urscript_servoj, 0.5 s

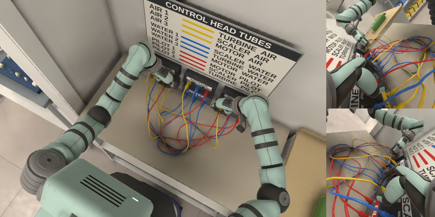R joints 62 42 -44 77 117 -85 -23, 548 -125 153, 5 0 -100, 13 99 0, 0, tips 15 31 91, 17 44 93, 6 37 56. L joints 52 13 0 74 98 -129 -15, 551 117 152, 6 0 -100, -6 100 0, 0, tips 15 -32 90, 16 -43 92, 6 -38 53. Torso joints 317. Base. Camera 99 -122 1130, 34 19 -92, 47 -88 -1
servoj([1.0813, 0.7403, -0.7766, 1.3433, 2.0395, -1.4759, -0.4025]) # right
rq_move(255) # right
set_thumb([0.015, 0.031, 0.091]) # right
set_index([0.017, 0.044, 0.093]) # right
set_middle([0.006, 0.037, 0.056]) # right
servoj([0.9117, 0.2251, 0.0035, 1.2893, 1.7123, -2.2477, -0.2597]) # left
rq_move(255) # left
set_thumb([0.015, -0.032, 0.090]) # left
set_index([0.016, -0.043, 0.092]) # left
set_middle([0.006, -0.038, 0.053]) # left
set_torso([0.317])
set_base([0.000, 0.000, 0.0000])

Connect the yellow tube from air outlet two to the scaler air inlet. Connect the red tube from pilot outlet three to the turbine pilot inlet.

servoj([1.1212, 0.6984, -0.7802, 1.2254, 2.0796, -1.5140, -0.4311]) # right
set_thumb([0.015, 0.038, 0.088]) # right
set_index([0.017, 0.037, 0.088]) # right
set_middle([0.005, 0.037, 0.058]) # right
servoj([0.9754, 0.2252, 0.0158, 1.1634, 1.6927, -2.2235, -0.3212]) # left
set_thumb([0.018, -0.052, 0.075]) # left
set_index([0.021, -0.024, 0.075]) # left
set_base([0.000, 0.000, -0.0001])
